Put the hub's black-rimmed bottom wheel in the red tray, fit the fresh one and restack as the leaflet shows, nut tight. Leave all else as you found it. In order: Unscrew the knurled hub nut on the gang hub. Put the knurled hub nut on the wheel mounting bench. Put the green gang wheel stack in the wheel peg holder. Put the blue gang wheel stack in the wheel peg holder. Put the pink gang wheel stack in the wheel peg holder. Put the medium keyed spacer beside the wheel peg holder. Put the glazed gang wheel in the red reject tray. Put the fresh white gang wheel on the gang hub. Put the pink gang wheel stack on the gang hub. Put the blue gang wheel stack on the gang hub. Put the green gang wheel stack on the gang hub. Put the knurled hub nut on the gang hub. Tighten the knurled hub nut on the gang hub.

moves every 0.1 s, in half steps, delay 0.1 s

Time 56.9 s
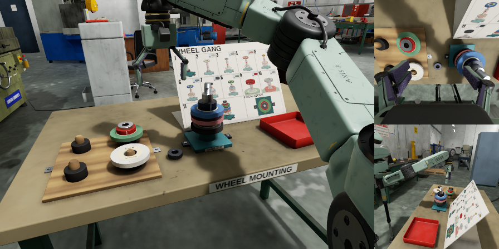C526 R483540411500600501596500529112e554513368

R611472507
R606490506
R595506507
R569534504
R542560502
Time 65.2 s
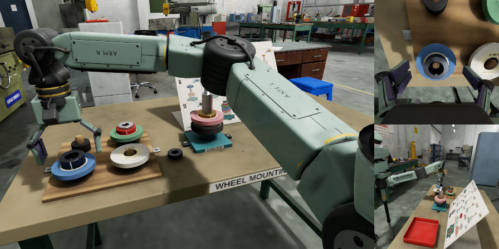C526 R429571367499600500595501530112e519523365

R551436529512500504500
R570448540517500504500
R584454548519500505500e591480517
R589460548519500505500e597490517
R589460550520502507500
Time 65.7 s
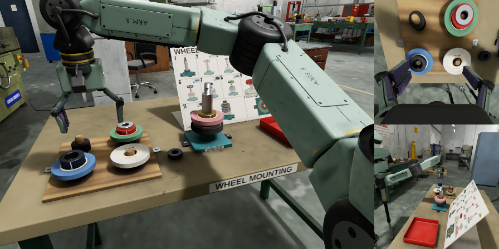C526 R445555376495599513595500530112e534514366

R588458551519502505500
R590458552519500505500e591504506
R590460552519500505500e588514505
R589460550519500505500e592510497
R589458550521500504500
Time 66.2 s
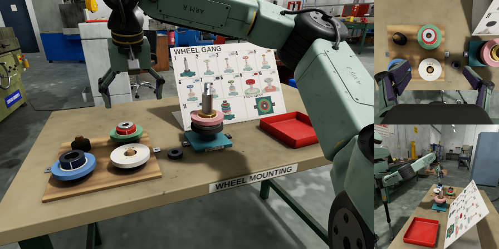C526 R468545389490595530595501530112e559513367

R589460550521500504500
R590464552520502507500
R593468553520502507500
R593476553522500506500
R593484553522500506500
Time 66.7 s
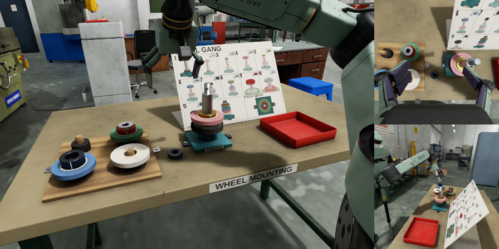C526 R492535401485587547596501530112e583514362

R589494550519500505500
R581504545517500506500
R562528535515500505500
R541550522510502503500
R519574510
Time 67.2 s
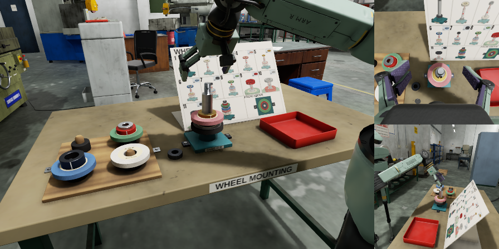C526 R512538412480577560595501530112e604522354

R505590502e524534495
R500602500
R500596500
R500582500
R499564498
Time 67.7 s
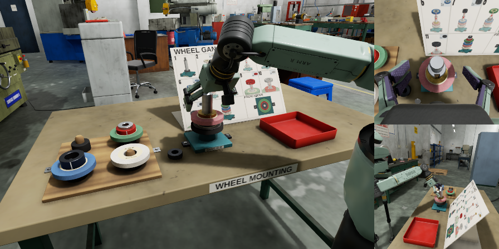C526 R513561413481577561596500529112e610532353

R499546498
R500534500
R500518500
hold
hold
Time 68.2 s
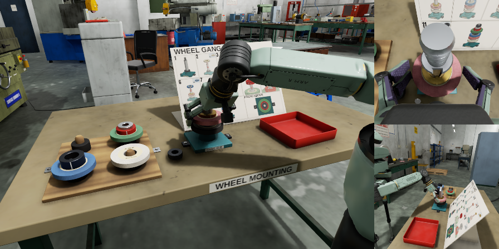C526 R513570413481577561596500529112e611537353

hold
hold
R500500500500500500478
hold
hold
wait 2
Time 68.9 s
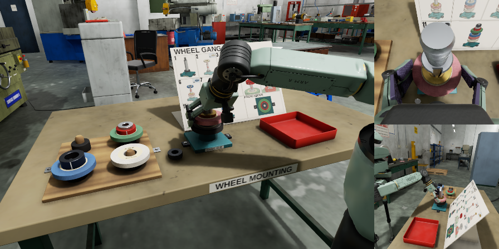C526 R513570413481577561596500529100e611537353

hold
hold
hold
hold
hold
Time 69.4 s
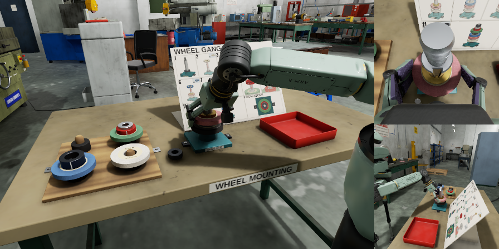C526 R513570413481577561596500529099e611537353

hold
R500482500
R500462500
R500434500
R500414500e490462497
R500404500e487460499
R500402500
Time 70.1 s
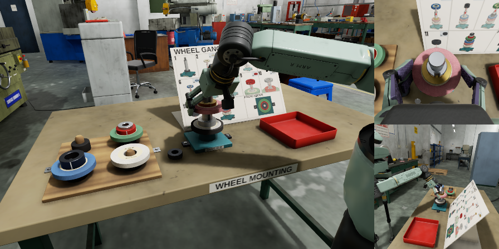C526 R513559413481577561596501529099e610532353

R497408499
R493412499502498499500
R472428496502496499500
R449452492502494499500
R422478489501492502500
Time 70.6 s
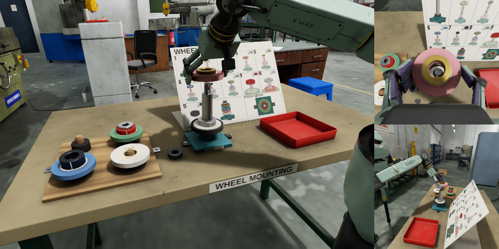C526 R511537412480577561595500531099e605521353

R405496485501488502500
R392508484500486500500
R392518484502486499500e424496537
R393526481501486502500
R396534482501486502500
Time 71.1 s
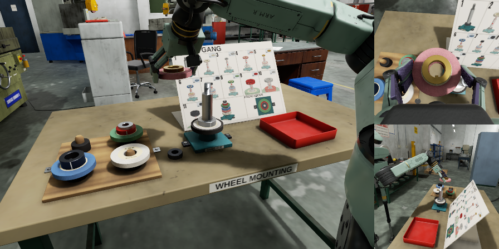C526 R487536409475577559592500540099e588516361

R398538483501486502500
R398540483502486499500
R398542483500486500500
R398542483501486502500
R398544483501486502500e421524519
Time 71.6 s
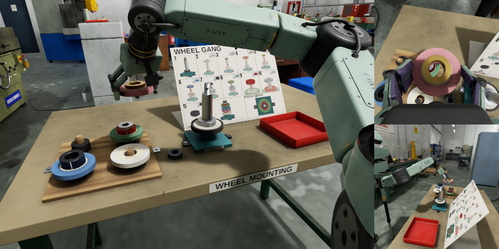C526 R460546405468577555586499550099e568518368

R401544484501486502500e418528516
R400544482500486500500
R400542482501486502500
R400542482501488502500
R406546486501488502500
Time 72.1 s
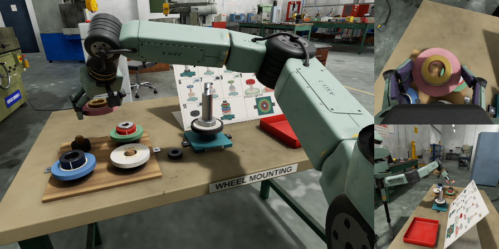C526 R434557402461577551580500560099e547523372

R431552489501490502500
R456558492
R481554497
R493544499500498500500
R502524499
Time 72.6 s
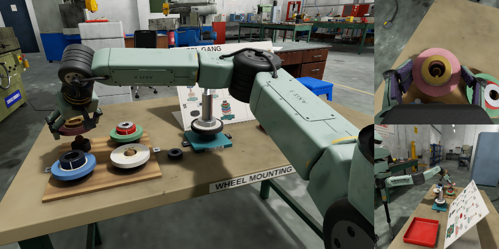C526 R418570399458577549576500565099e534530372

R502506499
hold
hold
hold
R502508499
R502516499
